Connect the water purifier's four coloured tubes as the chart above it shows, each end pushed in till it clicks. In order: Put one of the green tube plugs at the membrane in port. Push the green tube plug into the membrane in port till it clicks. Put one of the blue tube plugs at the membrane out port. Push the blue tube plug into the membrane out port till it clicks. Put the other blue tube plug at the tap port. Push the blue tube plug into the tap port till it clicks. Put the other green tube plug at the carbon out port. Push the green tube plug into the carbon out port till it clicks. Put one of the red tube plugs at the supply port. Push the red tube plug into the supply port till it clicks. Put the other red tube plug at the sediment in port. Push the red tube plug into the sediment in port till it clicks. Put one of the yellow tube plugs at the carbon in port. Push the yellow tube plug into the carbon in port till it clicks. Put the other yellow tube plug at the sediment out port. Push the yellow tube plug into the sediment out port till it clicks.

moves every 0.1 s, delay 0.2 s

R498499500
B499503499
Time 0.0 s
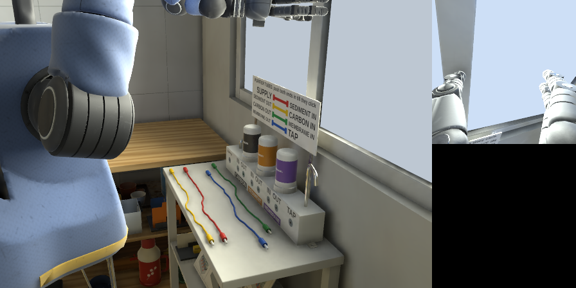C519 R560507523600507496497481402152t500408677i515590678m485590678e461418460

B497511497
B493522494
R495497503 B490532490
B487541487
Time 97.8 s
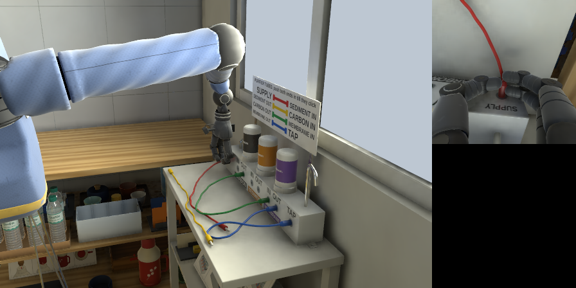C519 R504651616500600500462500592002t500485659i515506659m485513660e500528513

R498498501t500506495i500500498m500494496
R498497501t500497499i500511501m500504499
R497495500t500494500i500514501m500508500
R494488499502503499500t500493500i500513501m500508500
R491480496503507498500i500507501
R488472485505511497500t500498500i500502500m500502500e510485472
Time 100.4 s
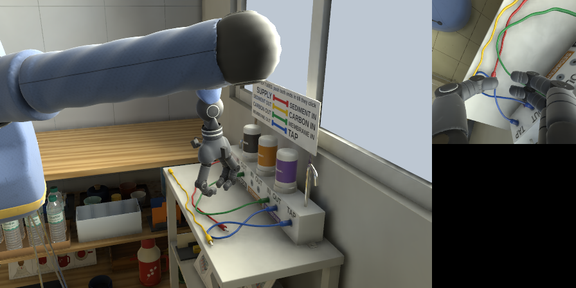C519 R500638516507600504572492569021t500478658i515521660m485521660e506521410

R500518497498507503500
R499510499
R499502500
R498499500500500500500
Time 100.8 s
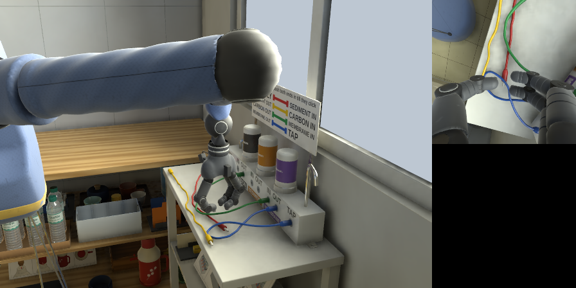C519 R500648512500600500581500559021t500478658i515521660m485521660e507526410

hold
R499499502
R496501507
R493505511
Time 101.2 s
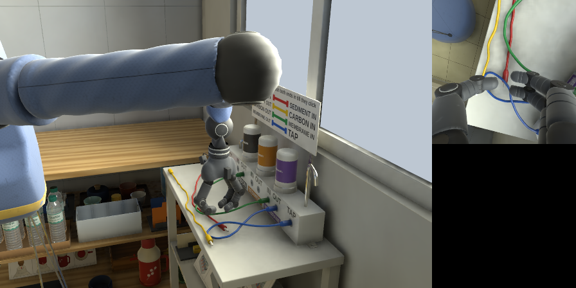C519 R500648512500600500581500559021t500478658i515521660m485521660e507527410

R494512510
R496518507e504510510
R498519503e503510505
R499517501500500500500
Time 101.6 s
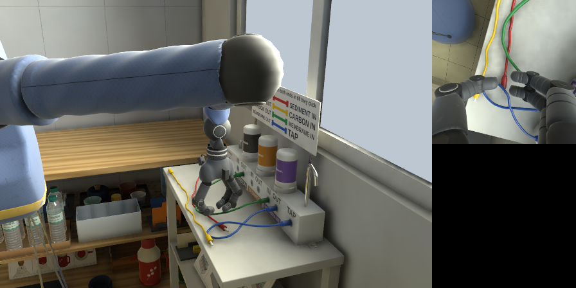C519 R498651515500600500581500559021t500478658i515521660m485521660e509528415

R499512500
R499508500
R501503498i500499500
R503500495
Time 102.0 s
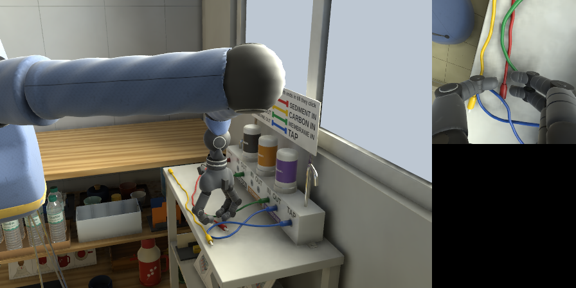C519 R498659516500600500581500559021t500478658i515521660m485521660e510532417

R505499492
R507499491
R506498492
R504499494
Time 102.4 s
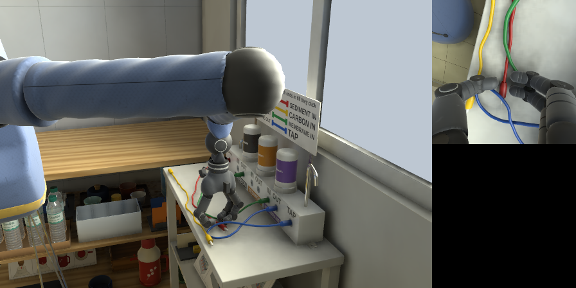C519 R500660514500600500581500559020t500478658i515521660m485521660e510533415

R502501497
R500503500
R499502501
hold
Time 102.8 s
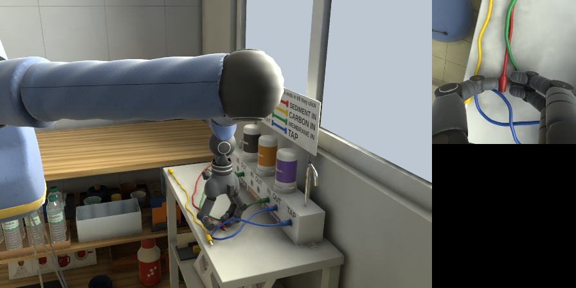C519 R502661511500600500581500559020t500478658i515520660m485521660e509534412

hold
hold
R500499499
R500498498i500501501
Rt500500501
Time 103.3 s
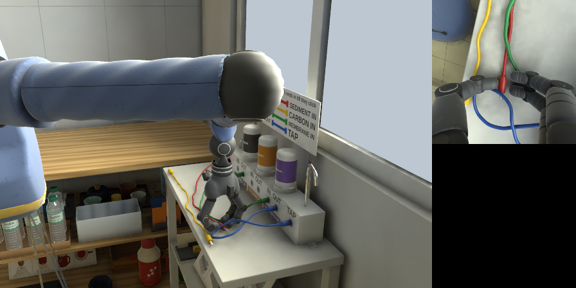C519 R502661511500600500581500559020t500478658i515520660m485521660e509534412

hold
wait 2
Rt500506499i500495500m500495500
hold
R499498500i500495500m500495500
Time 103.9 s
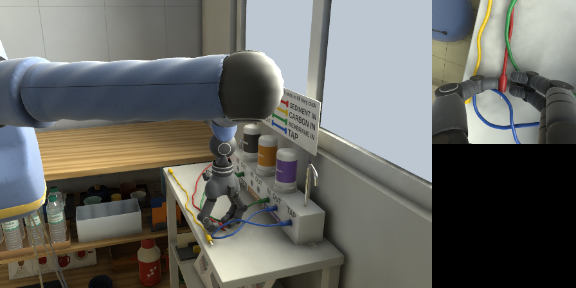C519 R502661511500600500581500559021t500478659i515521660m485521660e509534411

Rt500503500i500494500m500495500
Rt500498500i500495500m500500499
Ri500494500m500501500
Rt500502498i500498498m500498499
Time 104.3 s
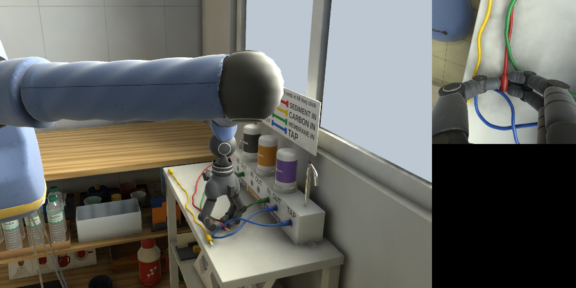C519 R502661511500600500581500559011t500482659i515516661m485516660e509534411

Rt500508496i500495497m500493498
Rt500510495i500494496m500492497
Rt500508496i500495497
Rt500508496i500494496m500494497
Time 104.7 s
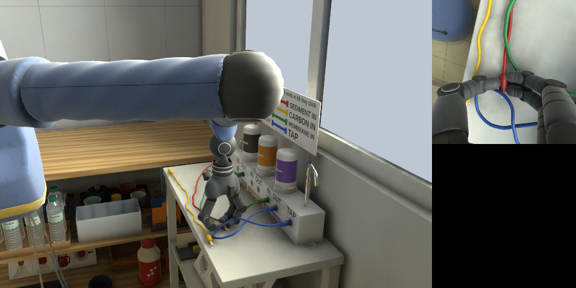C519 R502661511500600500581500559009t500482658i515513660m485515659e509534411

Ri500493496m500493497
Rt500509496
hold
Rt500509495i500492496
Rt500510495m500492497
hold
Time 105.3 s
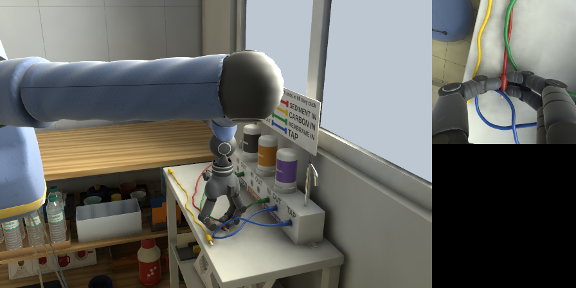C519 R502661511500600500581500559007t500483658i515513660m485514660e509534411

Ri500491495m500492496
R498497502t500511494
R496493505m500491496e500495504
R494487508i500490495e501492506
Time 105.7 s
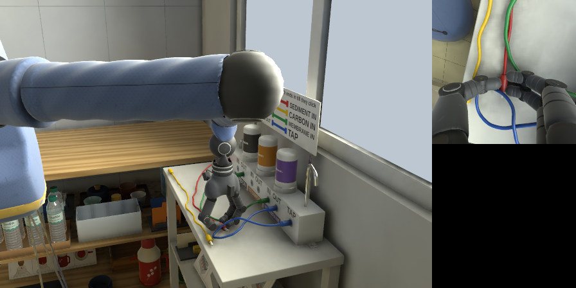C519 R502661511500600500581500559007t500484658i515513660m485514660e509534411

R493480509t500512493m500490495e500491505
R493473509500499500500i500489494e499485504
R493467507500497500500
R494457507500495500500
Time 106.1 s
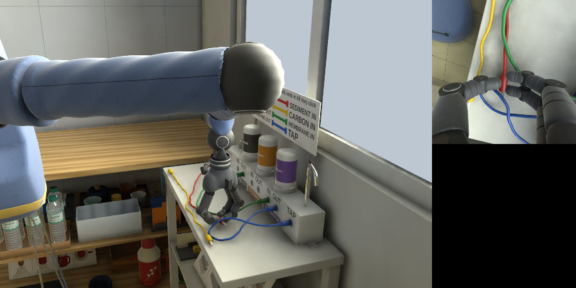C519 R500656514500600500581500559007t500484659i515513661m485514660e509530414

R493452506499493501500
R492449506499493501500e495473499
R489449506500493500500e493471499
R486456511500491499500e494469505
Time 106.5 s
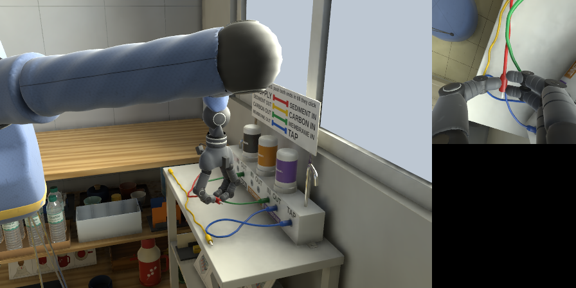C519 R498639516500600500576500565007t500484658i515513661m485513660e507521414

R486468520500488498500e497472518
R489481528501484496500e500480524
R492492529502481493500
R494498527503479492500
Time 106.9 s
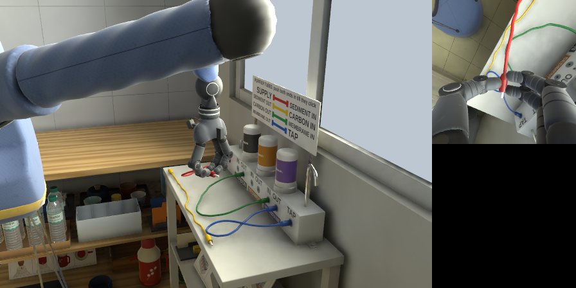C519 R493620521502600501566498575007t500484658i515513661m485513660e505507418

R496501526504478491500
R497504526504478491500
R498505526504478492500e504505510
R502512529502478495500e505508516
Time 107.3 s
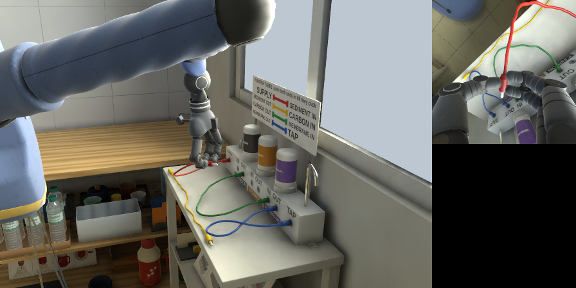C519 R491619534512599507540489591007t500484658i515513661m485513660e506504428

R509522534498478500500e507513528
R515531534494478505500
R521535529493479506500
R524536521493480505500
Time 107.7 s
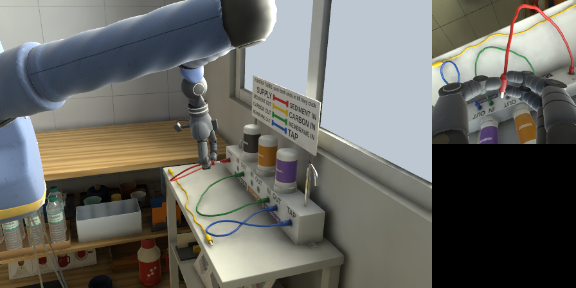C519 R493625547515598513506486599007t500484658i515513661m485513660e508507439

R525536515493480505500e505519531
R525531511495483504500
R524524509496488502500
R520515507498493501500
